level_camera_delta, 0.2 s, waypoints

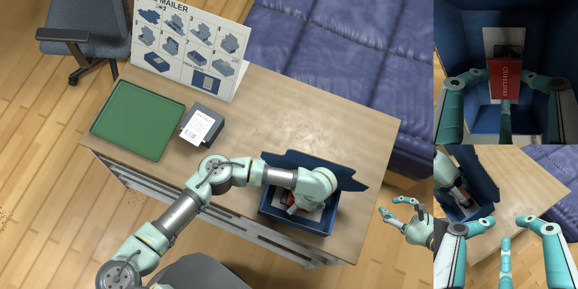R 504 1129 202, -36 69 63, 92 36 14, 40, tips 0 -28 147, 24 14 147, -24 14 147. L 273 1259 251, 0 100 0, -18 0 98, 55, tips 0 34 146, 32 -18 146, -30 -18 146. Base. Camera 2052, 0 94 34, 100 0 0

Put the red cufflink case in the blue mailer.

R500500500500500500499t500500500i500500500m500500500 L500503500500500500485t500491497i489508497m511506497 B500500500
